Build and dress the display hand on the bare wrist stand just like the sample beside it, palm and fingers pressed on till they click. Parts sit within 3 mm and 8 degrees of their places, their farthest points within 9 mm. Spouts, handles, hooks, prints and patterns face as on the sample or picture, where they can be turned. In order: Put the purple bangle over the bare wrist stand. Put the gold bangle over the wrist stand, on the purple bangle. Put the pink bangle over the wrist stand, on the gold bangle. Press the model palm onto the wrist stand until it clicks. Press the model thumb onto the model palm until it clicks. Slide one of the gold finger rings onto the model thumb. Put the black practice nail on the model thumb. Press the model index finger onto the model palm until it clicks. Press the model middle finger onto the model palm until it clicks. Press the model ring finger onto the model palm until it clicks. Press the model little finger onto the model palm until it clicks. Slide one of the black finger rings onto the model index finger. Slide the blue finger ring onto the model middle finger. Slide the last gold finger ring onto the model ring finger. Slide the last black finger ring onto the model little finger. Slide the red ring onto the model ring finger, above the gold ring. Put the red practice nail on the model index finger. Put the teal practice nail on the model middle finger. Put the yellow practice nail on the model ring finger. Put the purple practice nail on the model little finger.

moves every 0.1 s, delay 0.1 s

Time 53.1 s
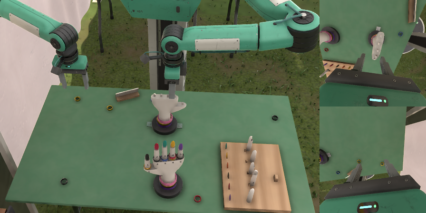C546 R419736500500600500400500507069e343667553 L510727484500600499505501600034e605660482

L548505472e540498525
L547506473500499500500e536501525
L547508473e533502525
L548509473
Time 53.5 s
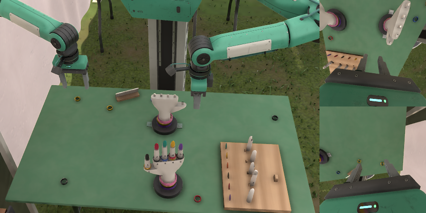C546 R419736500500600500400500507069e343667553 L531730471499600499504501600032e622660494

L547509473500500499500
L547510473500499499500
L546511473
L545513474
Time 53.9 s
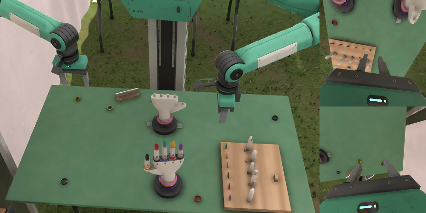C546 R419736500500600500400500507069e343667553 L551734458500600500504500600032e632662503

L545515475e510503512
L540517477500499500500e507501508
L534518481
L523517487500500499500
